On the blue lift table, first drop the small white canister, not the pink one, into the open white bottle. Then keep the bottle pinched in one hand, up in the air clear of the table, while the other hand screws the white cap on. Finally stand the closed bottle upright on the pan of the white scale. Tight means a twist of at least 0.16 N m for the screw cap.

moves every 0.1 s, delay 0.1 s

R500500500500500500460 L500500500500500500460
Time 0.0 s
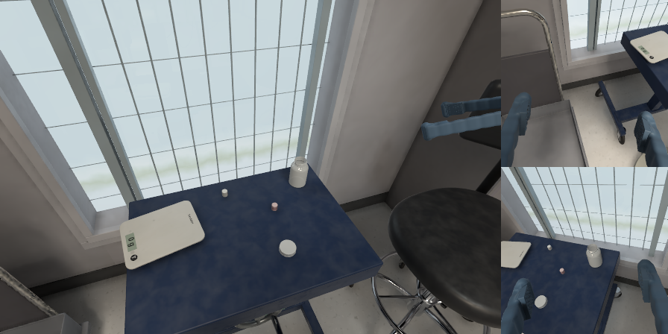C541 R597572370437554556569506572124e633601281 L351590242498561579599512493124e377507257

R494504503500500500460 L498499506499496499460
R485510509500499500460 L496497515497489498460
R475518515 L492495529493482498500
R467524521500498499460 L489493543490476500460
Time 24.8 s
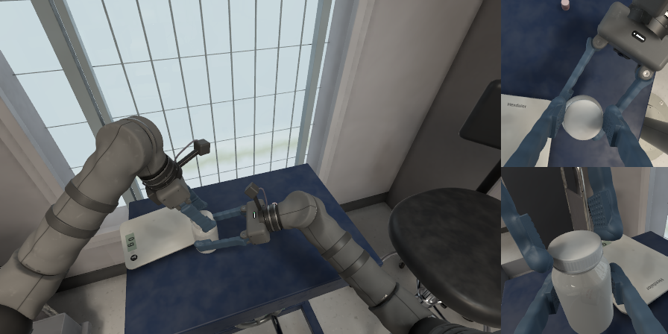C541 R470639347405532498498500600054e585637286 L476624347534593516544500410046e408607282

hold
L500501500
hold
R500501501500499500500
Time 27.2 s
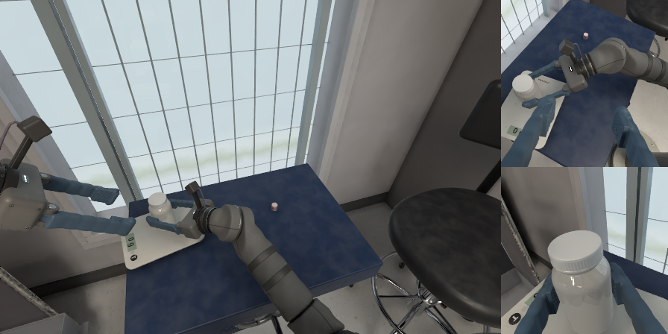C541 R436646370414532539541500591054e545642282 L444592326553574542562500421070e377606254

R500505500
R501510500
R501513500
R501513500
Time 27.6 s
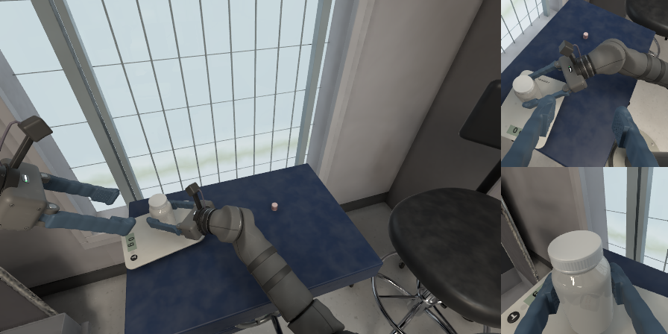C541 R436648370414532539541500591054e546642281 L445592326552574541562500421070e377605254

R500511500
R500509500
R500505500
R500503500
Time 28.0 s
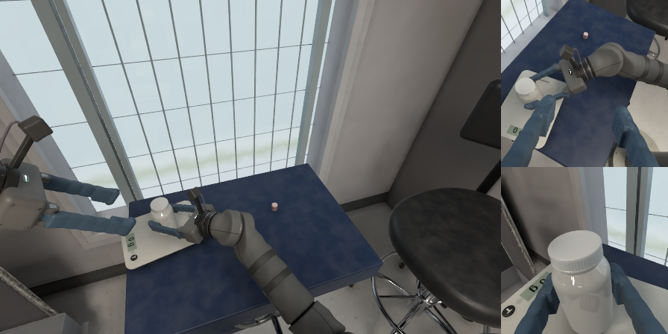C541 R436651370414532539541499591054e546642281 L445592326552574541562500421070e377605254

hold
hold
R500502500500500500540
R500502500500500500540
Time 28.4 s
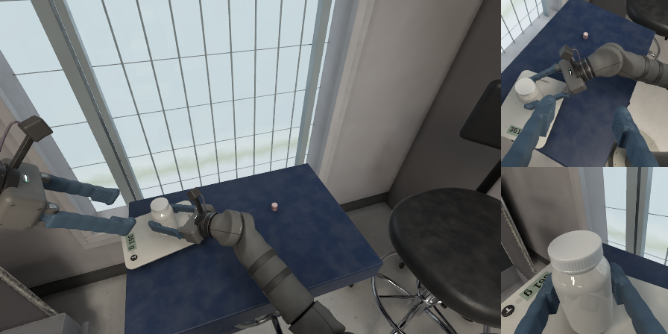C541 R436651370414532539541500591054e546642281 L445592326552574541562500421070e377605254

R500502500500500500540
R500502500500500500540
R500501500500500501540
R500500499500500501527
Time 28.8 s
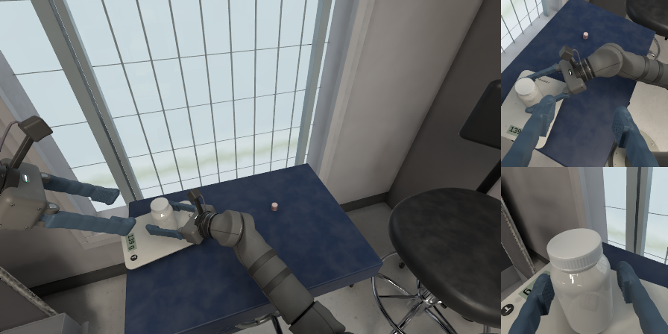C541 R436652370413531539541500591094e546642281 L445592326552574541562500421070e377605254

hold
R500500500
hold
hold
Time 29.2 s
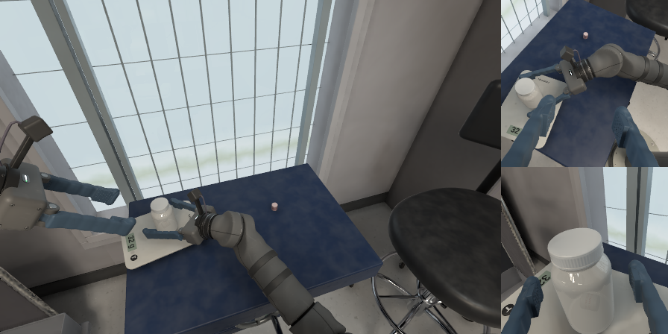C541 R436652370413531539541500591104e546642281 L445592326552574541561500421070e377605254

R507497497
R519491491
R533483485e525507483
R542473481
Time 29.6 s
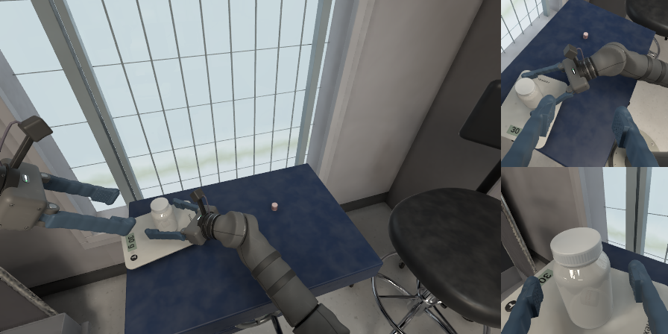C541 R441650368413531539541500591104e550643279 L445592326553574541561500421070e377605254

R545465479
R544458479
R540456482
R533458484
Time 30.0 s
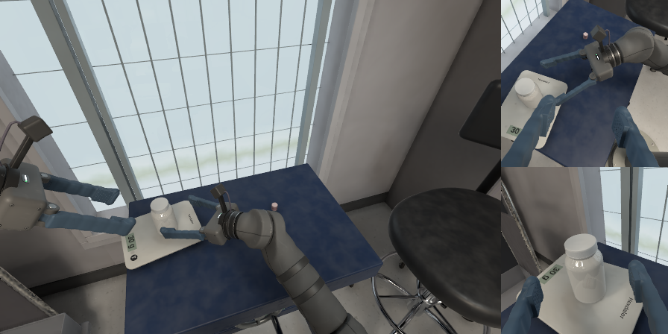C541 R456637361414531539541500591104e562645274 L445592326553574541561500421070e377606254

R524468488
R514480493
hold
hold
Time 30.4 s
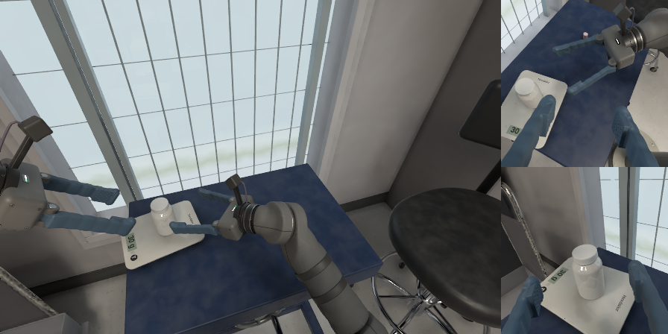C541 R462629358413531539541500591104e567644275 L445592326553574541561500421070e377605254

hold
hold
hold
hold
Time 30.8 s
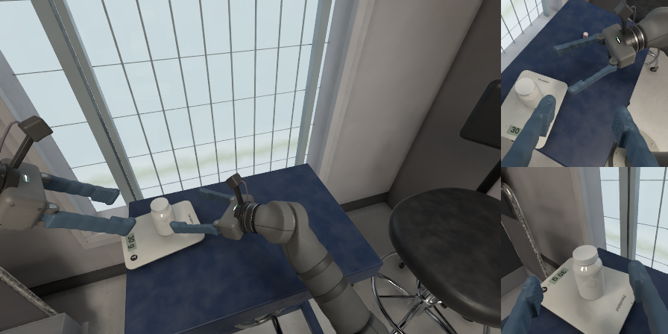C541 R462629358413531539541500591104e567644275 L445592326552574541561500421070e377605254

hold
hold
hold
hold
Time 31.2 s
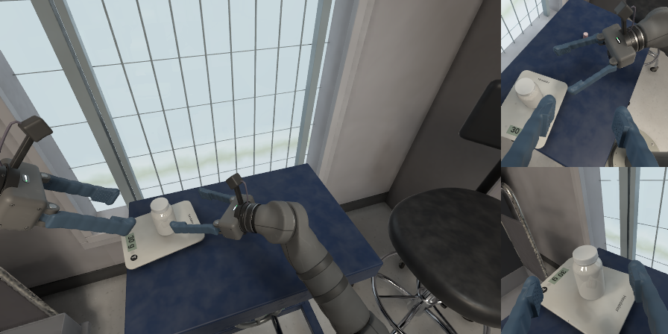C541 R462629358413531539541500591104e567644275 L445592326552574541562500421070e377605254

done
